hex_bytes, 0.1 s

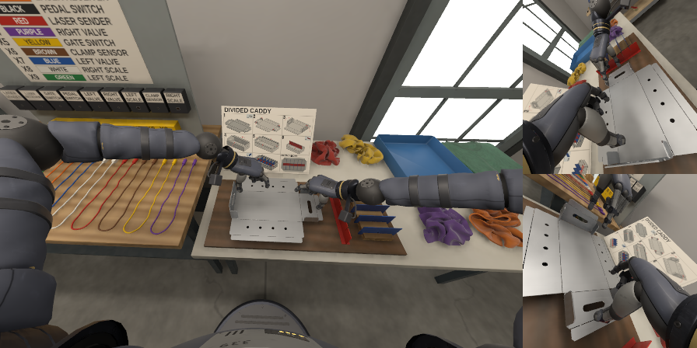R 172 540 373, -19 96 20, -76 -27 59, 58, tips 15 -3 124, 15 97 125, 6 43 74, -10 41 66, -21 39 60. L -26 480 377, 7 100 4, -99 7 -13, 53, tips 15 0 125, 15 -93 125, 6 -44 74, -10 -40 66, -21 -39 59. Base. Camera 1393, 0 74 68, 100 0 0

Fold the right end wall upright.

7A679E7ED7AE7D98A964480080080080080080080080080080080080080080080080D7B48827B78258B771C800800800800800800800800800800800800800800800800800800
